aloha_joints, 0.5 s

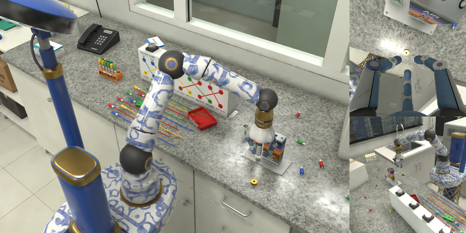R joints -8 37 -69 101 37 68 29, 395 -296 1030, 0 -1 -100, -19 -98 1, 33, tips 0 -24 146, 21 13 147, -22 12 147. Torso joints 555. Base. Camera -529 -692 2036, 58 50 -64, 62 -78 -5
[-0.135, 0.651, -1.198, 1.767, 0.650, 1.182, 0.508, 0.23, 0.000, -0.024, 0.146, 0.021, 0.013, 0.147, -0.022, 0.012, 0.147, 0.555, 0.000, 0.000, 0.000]

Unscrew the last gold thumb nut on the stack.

[-0.175, 0.853, -1.372, 1.450, 0.833, 1.494, 1.621, 0.23, 0.000, -0.024, 0.146, 0.022, 0.012, 0.146, -0.021, 0.012, 0.147, 0.554, 0.000, 0.000, 0.000]
